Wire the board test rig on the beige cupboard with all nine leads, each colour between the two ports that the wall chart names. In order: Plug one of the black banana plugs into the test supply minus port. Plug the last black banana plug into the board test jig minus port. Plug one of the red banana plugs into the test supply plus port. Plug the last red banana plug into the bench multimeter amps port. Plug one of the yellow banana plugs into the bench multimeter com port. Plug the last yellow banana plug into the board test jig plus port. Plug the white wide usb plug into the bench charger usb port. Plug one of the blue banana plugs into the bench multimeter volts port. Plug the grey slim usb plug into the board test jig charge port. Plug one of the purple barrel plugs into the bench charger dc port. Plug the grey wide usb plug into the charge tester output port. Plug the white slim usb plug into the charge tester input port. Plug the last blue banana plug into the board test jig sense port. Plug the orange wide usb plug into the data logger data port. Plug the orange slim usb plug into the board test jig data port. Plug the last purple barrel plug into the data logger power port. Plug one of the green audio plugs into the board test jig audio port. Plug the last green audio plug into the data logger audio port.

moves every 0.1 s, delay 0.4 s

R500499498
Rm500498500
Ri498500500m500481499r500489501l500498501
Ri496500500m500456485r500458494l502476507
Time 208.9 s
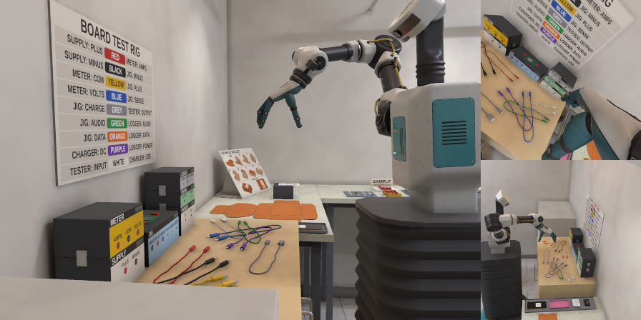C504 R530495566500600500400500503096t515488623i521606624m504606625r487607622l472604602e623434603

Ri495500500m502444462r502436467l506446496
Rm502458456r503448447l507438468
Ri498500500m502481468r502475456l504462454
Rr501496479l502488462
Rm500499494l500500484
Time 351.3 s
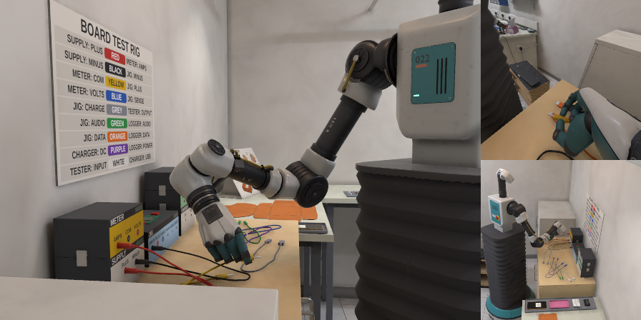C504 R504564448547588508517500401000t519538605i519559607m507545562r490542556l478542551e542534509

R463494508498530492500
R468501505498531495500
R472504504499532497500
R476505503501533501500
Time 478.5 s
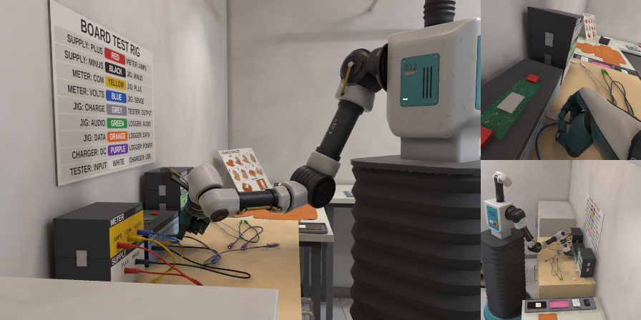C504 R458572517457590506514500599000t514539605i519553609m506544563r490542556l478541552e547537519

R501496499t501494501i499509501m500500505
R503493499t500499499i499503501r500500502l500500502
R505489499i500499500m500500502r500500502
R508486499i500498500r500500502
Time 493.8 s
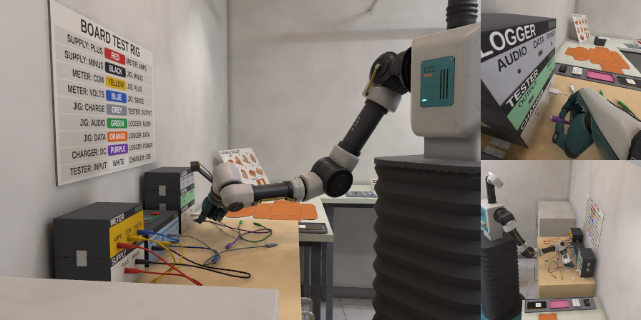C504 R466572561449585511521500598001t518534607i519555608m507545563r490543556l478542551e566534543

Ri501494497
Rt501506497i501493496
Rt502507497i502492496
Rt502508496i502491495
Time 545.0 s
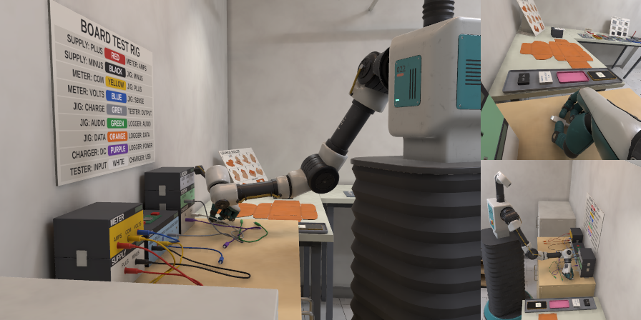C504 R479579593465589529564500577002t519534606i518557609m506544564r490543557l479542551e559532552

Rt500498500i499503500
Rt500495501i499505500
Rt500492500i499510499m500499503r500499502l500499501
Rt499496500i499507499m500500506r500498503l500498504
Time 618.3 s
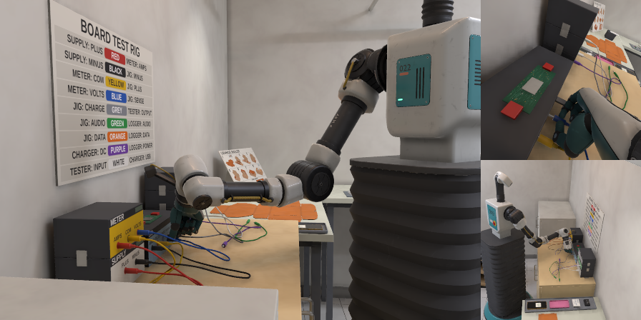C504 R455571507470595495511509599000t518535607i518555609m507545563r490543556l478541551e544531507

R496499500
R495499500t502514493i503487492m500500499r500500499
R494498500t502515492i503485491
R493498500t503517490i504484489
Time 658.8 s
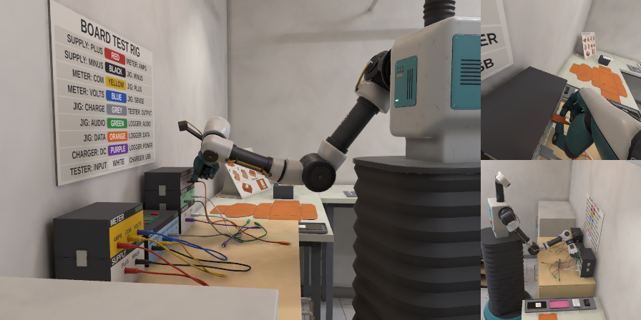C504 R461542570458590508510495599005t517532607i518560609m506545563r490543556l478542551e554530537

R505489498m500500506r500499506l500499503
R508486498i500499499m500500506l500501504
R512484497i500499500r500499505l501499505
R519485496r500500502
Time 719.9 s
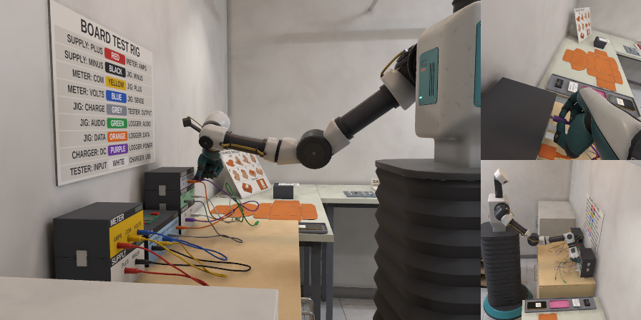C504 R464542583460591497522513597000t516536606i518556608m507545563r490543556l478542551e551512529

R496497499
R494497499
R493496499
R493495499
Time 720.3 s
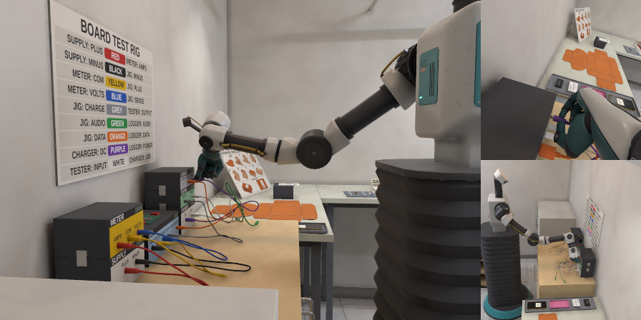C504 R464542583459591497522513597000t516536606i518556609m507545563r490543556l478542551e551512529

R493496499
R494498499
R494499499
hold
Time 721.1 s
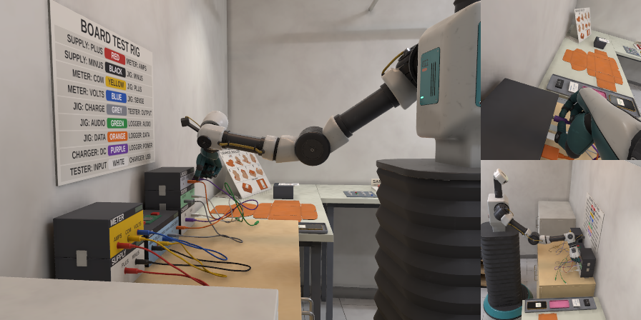C504 R463542583460592497523513597000t515536606i518556609m507545563r490543556l478542551e550510528

hold
R499497498t503510495i502489494
R500497498500500500500t499500500i500499500
R501497498t500498500i500502500
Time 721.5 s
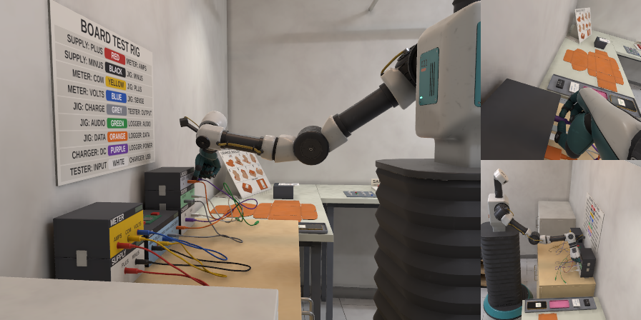C504 R462542583460592497522513597000t515536606i518556609m507545563r490543556l478542551e549509528

Rt500495500i500504500
Rt501493500i499508499m500499503r500499502l500499501
R502496498t502496500i499507498m500499506r500500504l501497503
R504492499i499504499r500499504l501498505
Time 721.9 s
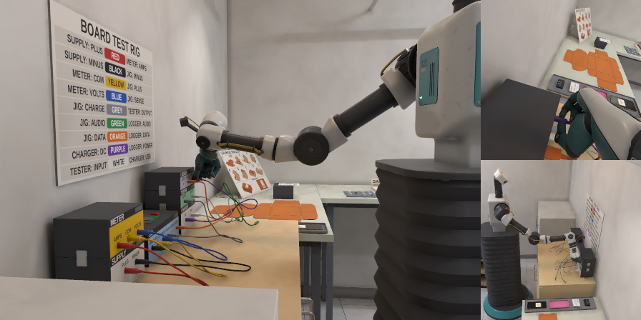C504 R462542583460591497522513597000t515536606i518556609m507545563r490543556l478542551e549510528

R505489500t502501500i500500499m499500506r500497505l500499503
R508486500i500498500m499500506r500497504l500500502
R512484499r500499504l500501503
R520484498r500501503
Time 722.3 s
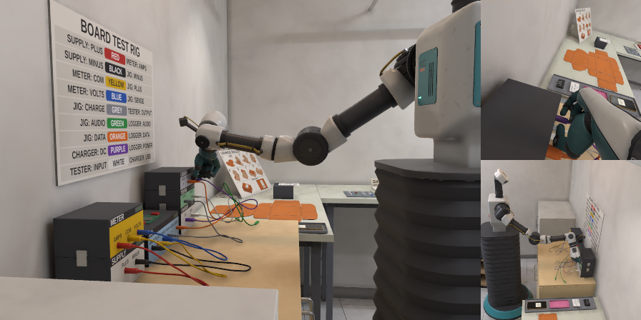C504 R462542583460592497522513597009t515530606i518564608m507544565r490542558l478540552e549510528

R526486497501501500500r500500502l500500503
R525488497504504502500m500500501r500500502
R521487497508509505500
R521484497511515508500
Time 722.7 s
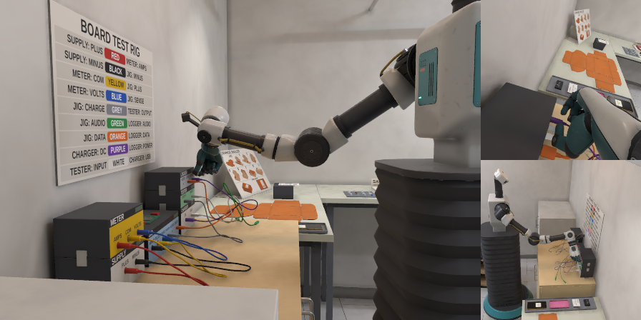C504 R464538583460591497522513597008t517531606i518564608m506543573r490540563l478539556e551511529

R526481496512518509500l501500501
R538480495511516508500
R548481495508511506500
R556487494505505506500
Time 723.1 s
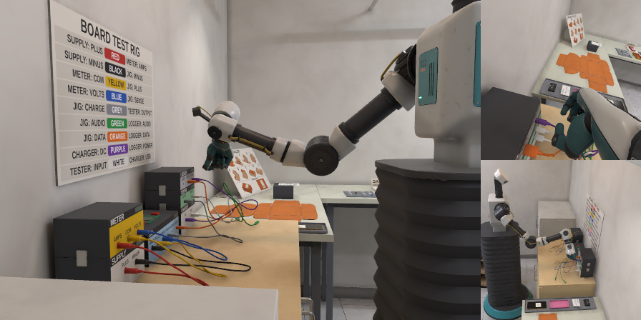C504 R473533583457590503527509596007t517531606i518563608m506543574r490540566l478539559e557518531

R558494494504502507500
R559503493505500509500
R558508492505500509500
R554518491
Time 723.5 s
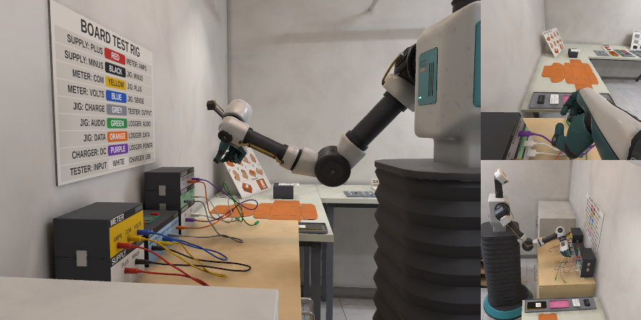C504 R485527582451584525545500589007t517531606i518563608m506543574r490540566l479539560e566525529

R548525491501501502500
R539531492500503499500
R530529494499505498500
R521524495499506498500
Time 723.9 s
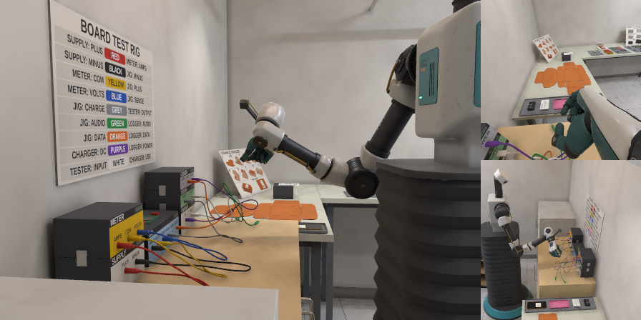C504 R506527580442576530546500589007t517531606i518563608m506543574r490540566l479539560e589534536

R514517496499506498500
R507509497499504498500
hold
hold
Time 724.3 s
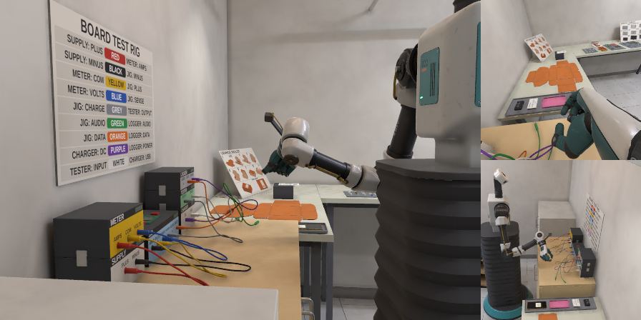C504 R522537578442575533549500587007t517531606i518563608m506543574r490540566l479539560e608537537

hold
hold
hold
R498499499
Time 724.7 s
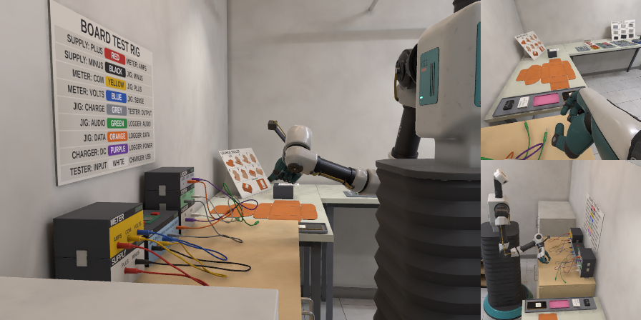C504 R526542577446577535554500584007t517531606i518563608m506543574r490540566l479539560e611538535

hold
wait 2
R500510503499496497500t500499501i500501500
R500523509496492494500
R499535514492491487500
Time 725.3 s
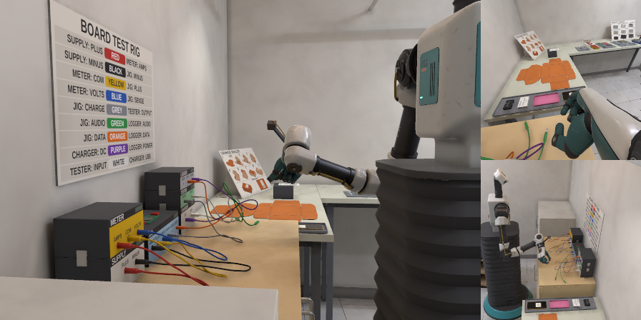C504 R526542577446577535554500584007t517531606i518563608m506543574r490540566l479539560e610538535

R498538516490493482500
R495535516492487482500
R493530514495479487500
R493522511497473491500
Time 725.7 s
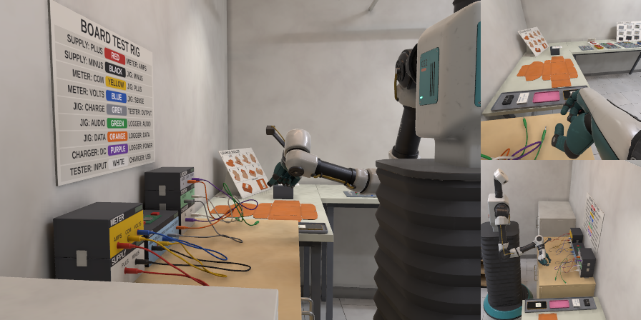C504 R525548579448580529549500587008t517530607i518564608m506543574r490540566l479539560e612537538

R494516508498471492500
R494511506499470493500
R493509506500470495500
R492509505500470497500
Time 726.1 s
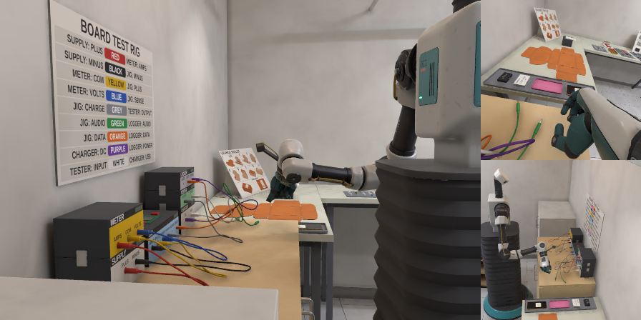C504 R524561585462592512531500595009t517530607i518564608m506543574r490540566l479539560e613533546

R491508505501470498500
R490508504501469498500
R488507504501470499500
R488507504500472499500
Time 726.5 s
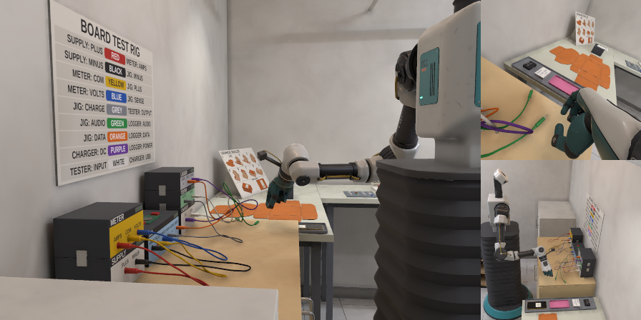C504 R522567587468595498493500600009t517530607i518564608m506543574r490540566l479539560e620525556

R489506503501476499500
R491504502501481499500
R493502501501487499500
R496500500501493500500
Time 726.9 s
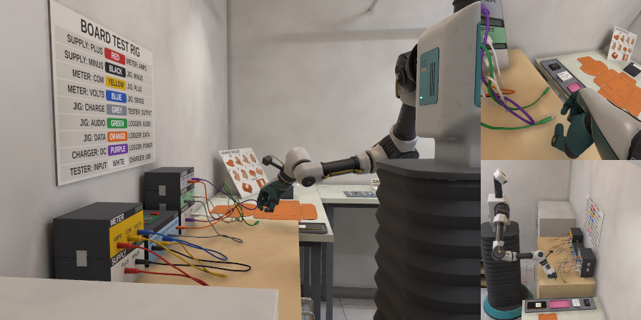C504 R518570589474596487455500589009t517530607i518564608m506543574r490540566l479539560e623516565

hold
hold
R500499499500500500500
hold
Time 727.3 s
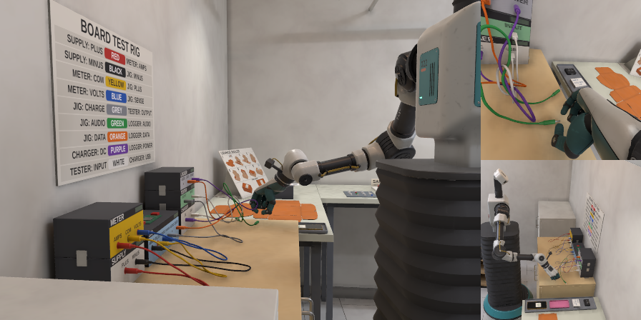C504 R515572590479596482436500577009t517530607i518564608m506543574r490540566l479539560e622513567

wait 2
R497504496500495500500
R494509493500490500500
R492515491500487500500
R493516492500488500500
R495515493500492500500
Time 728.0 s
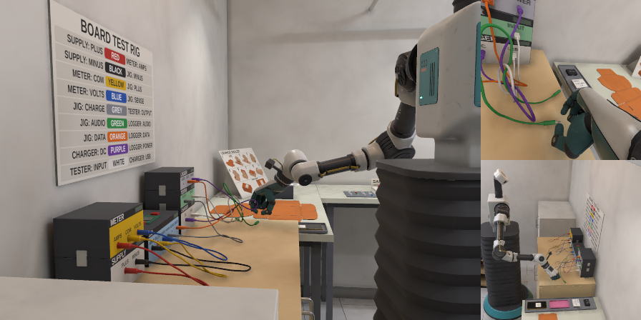C504 R515573590479596482435500576009t517530607i518564608m506543574r490540566l479539560e621513567

R497511496
R499506498
R500502499
hold
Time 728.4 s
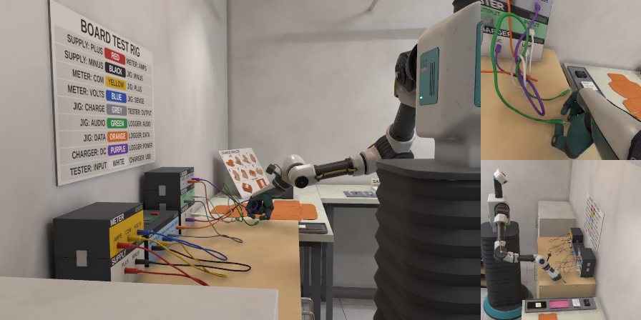C504 R513578587482596479425500566009t517530607i518564608m506543574r490540566l479539560e619518564

hold
Rt500505500i500495500
hold
Ri500495500
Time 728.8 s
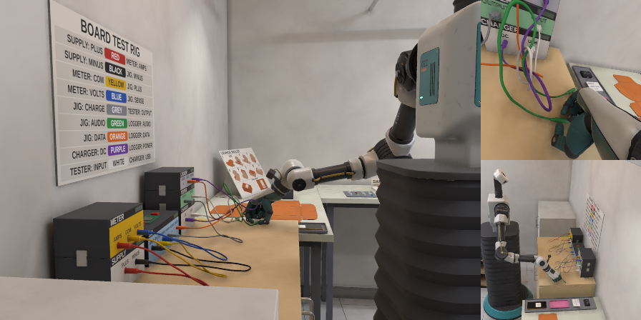C504 R512580586482596479423500564008t517531606i518564608m506543574r490540566l479539560e618520562

Ri501495500
Ri501495500
Rt500498501i501495500
Rt500498500i500499499
Rt500502499i500497498m500500498r500500498l500500498
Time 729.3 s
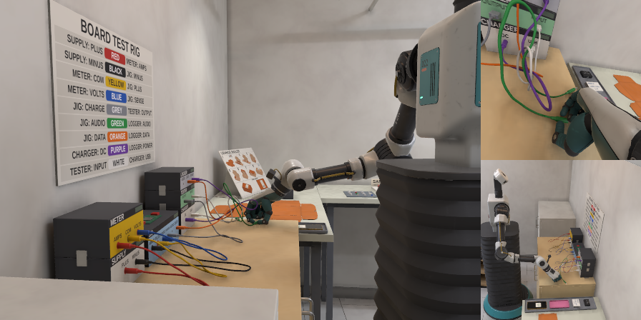C504 R512581587482596479423499564002t518535606i518560608m506543574r490540566l479539560e618520562

Rt501506496i501494496m500500497r500500497
Rt501507497m500500497l501500497
Rt501508497i502493497m500500497r500500497
Ri501493497m500500497r500500497l501500498
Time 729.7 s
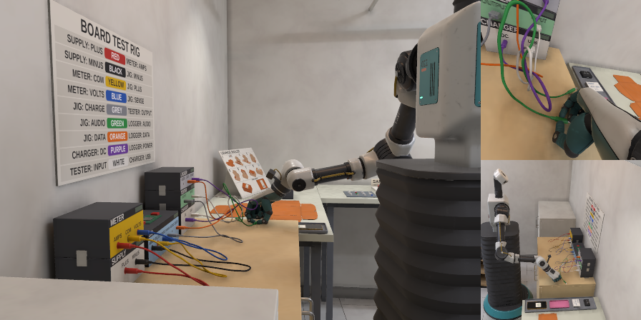C504 R512581587482596479423499564000t518535606i519556608m506543574r490540566l479539560e618520562

Rt500508497m500500497r500500497l500500498
Ri500492497m500500497r500500497l500500498
R500500499
R501499499m500500497r500501497l500501498
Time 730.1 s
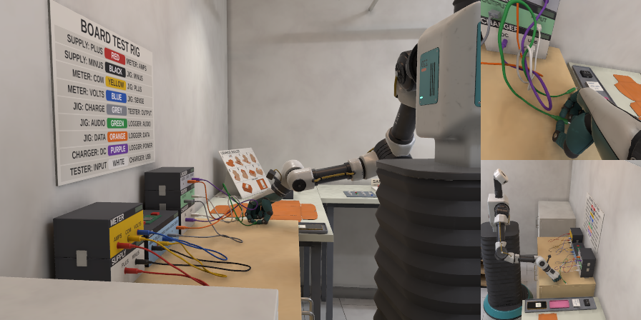C504 R512581587482596479423500564000t518536605i519555606m506543571r490540563l479539557e618520562

R503495497500504499500
R507491495500509499500
R513489490500517500500i501494496m500501498r500501498l500501498
R519491485500524500500t500504498i501497498
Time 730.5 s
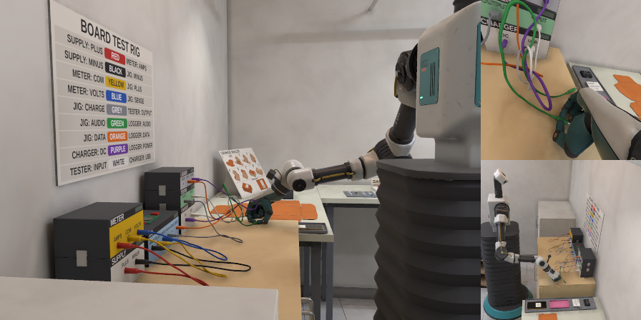C504 R512581587482596479423499564000t518536605i519555607m506543567r490540560l479539554e618520562

R521494480500528500500
R520495476500530500500t500505498i501496498m500501499r499501499
R517496473500530500500t501506497i501495497
R515497470500531500500t501507497i501494497r499501499
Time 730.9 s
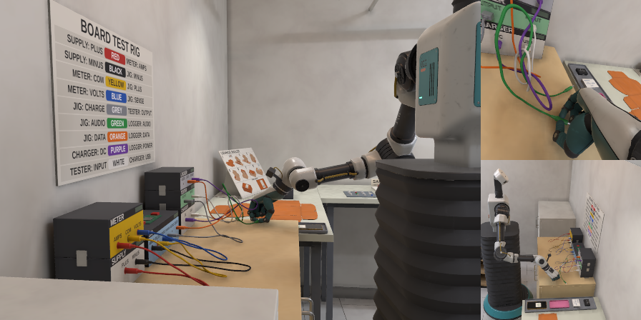C504 R515579585481596481430500571000t518536606i519555608m506544564r490541558l479541553e621520562

R512498468500531500500t501508496i501493496
R510499467500531499500i501492496
R507500465500530499500
R503500464500530499500t501509495
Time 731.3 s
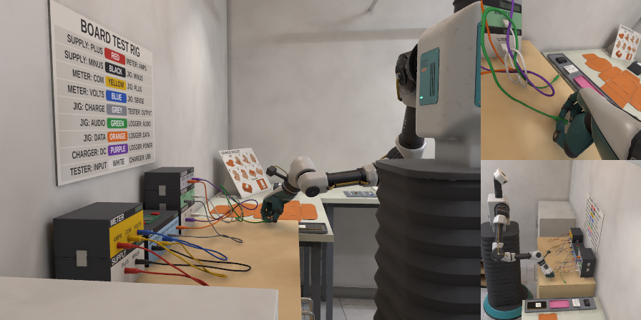C504 R522577578474596489461500592000t518536606i519555608m506545563r490542556l478541551e625527553

R500501463500530500500i502491495
R498501463500530500500
R496502464500530499500
R493503465500529499500
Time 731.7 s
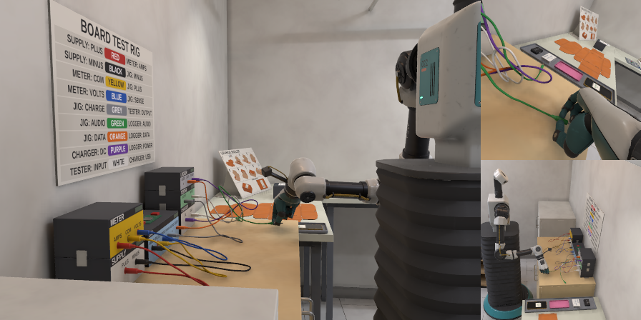C504 R527577567472596500500500600000t518537606i519555608m506545563r489542556l478541551e620539531

R491504469500526499500
R492504473500522500500t500506497i500494497
R494505480500515500500t499504498i499496498
R496506485
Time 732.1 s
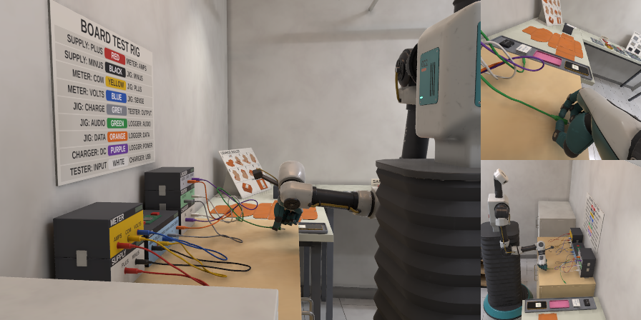C504 R527577554474596511539500592000t519537606i520555608m506545563r489542556l478541551e607544509

R498505491
Ri501496498m500500501
hold
Rt501506497i501495497
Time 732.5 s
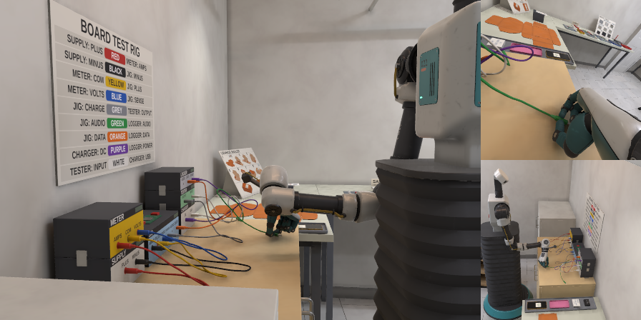C504 R524579544479596518564500577000t518536606i519555608m506545563r489542556l478541551e596543499

Rt501507497i501494497
Rt501508496i501493496m500500499
Rt501509496r500501500
Rt500504498i501496498
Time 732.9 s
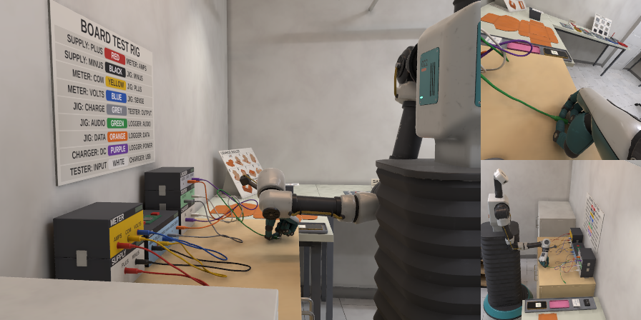C504 R523580542479596519565500576000t518536606i519555608m506545563r489542556l478541551e594542497

Rt500499500i500499500m500500501r500499500
Rt500497500i500502500m500500501r500499500
Rt500495501i499504500
Rt500493502i499509500m500500502r500499502l500499501
